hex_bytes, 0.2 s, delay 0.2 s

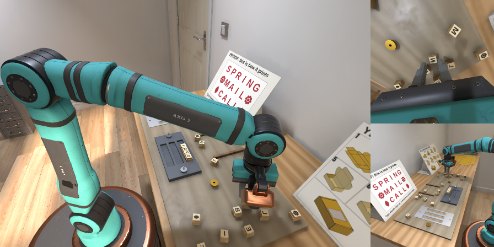R 176 526 364, 0 100 0, 99 0 -17, 29. Camera 1419, -1 58 81, 100 2 0

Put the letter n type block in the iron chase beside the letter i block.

8038028058058077FDBC9
